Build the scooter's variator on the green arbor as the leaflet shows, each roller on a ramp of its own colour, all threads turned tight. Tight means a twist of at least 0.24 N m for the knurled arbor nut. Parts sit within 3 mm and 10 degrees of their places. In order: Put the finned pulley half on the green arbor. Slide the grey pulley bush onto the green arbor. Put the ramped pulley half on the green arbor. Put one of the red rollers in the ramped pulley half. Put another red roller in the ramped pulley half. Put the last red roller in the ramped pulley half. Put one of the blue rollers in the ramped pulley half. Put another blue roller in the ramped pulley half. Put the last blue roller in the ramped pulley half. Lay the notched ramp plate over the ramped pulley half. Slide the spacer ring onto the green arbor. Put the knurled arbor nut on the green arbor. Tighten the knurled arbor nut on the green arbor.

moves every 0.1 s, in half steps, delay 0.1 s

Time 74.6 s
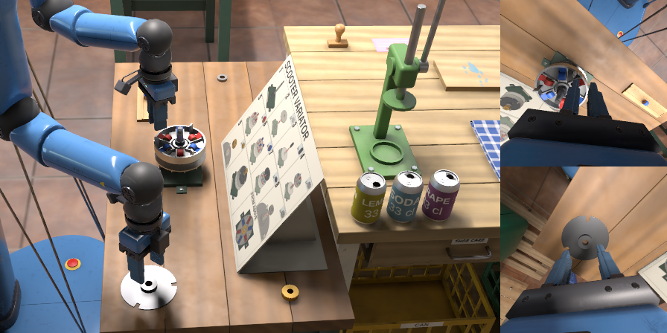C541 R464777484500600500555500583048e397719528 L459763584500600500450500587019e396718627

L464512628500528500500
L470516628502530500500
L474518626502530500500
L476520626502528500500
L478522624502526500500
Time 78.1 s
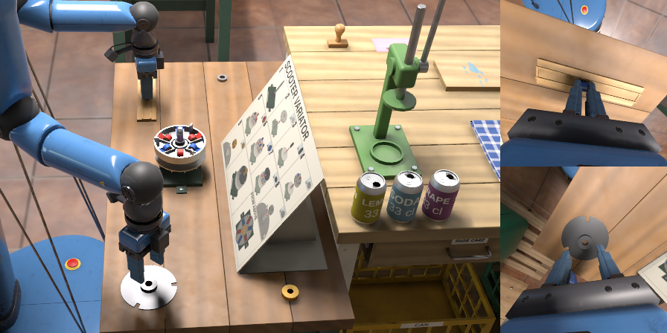C541 R464777484500600500555500583048e397719528 L446787642500600500479500598013e367718634

L510454476500520500500
L524446444500542500500
L538446418500562500500
L546450406500580500500
L546456402498592502500
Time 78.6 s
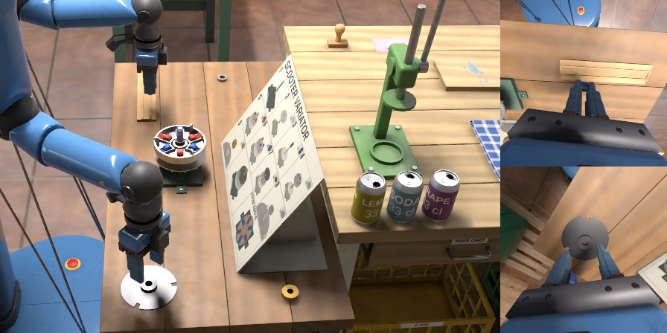C541 R464777484501600500555500583048e397719528 L451775631500600501508499600013e371718637

L546460400498596502500
L548464400498598500500
L548466398500598500500
L546470398500590500500
L544476402498578500500
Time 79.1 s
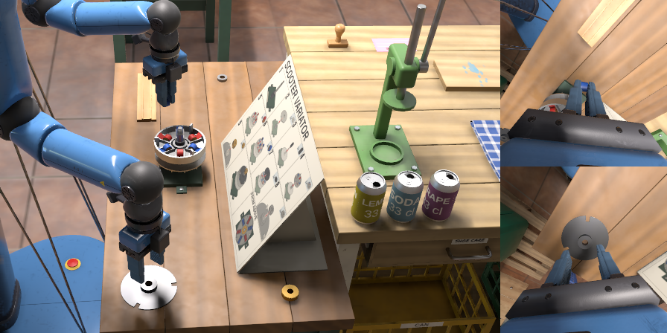C541 R464777484500600500555500583048e397719528 L462765606500600500578500563013e390719633

L538488418498558500500
L526500442498536500500
L514506468500520500500
L506510486500510500500
L502508496
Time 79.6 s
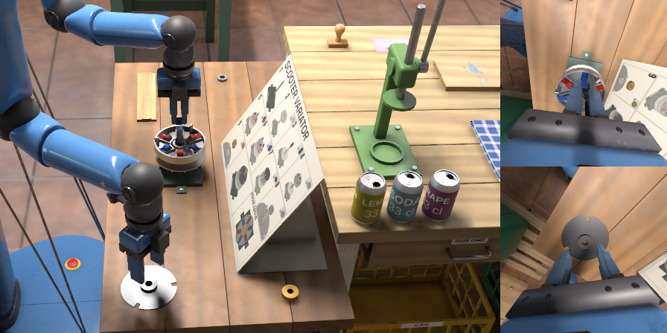C541 R464777484500600500555500583048e397719528 L472762584500600501599500510013e404716624

L500504500
hold
hold
hold
hold
L498512502
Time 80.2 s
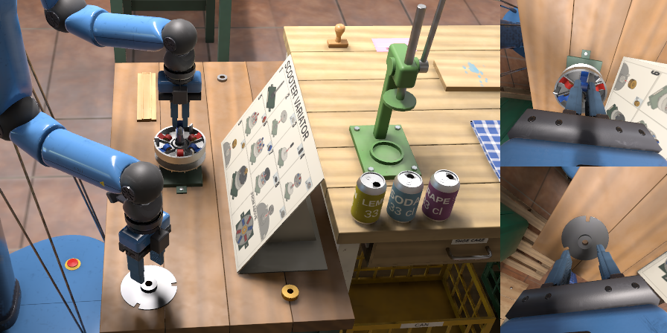C541 R464777484500600500555500583048e397719528 L472763584500600500600500509013e404716624

L498526504
L500528502
L500524500
L500518500
L500514500
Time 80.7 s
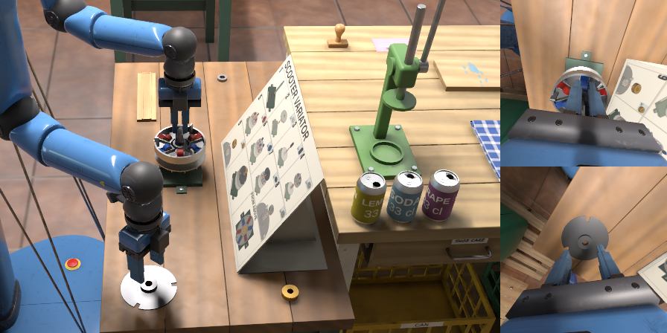C541 R464777484500600500555500583048e397719528 L472769584500600500600500509013e404716624

hold
hold
hold
hold
hold
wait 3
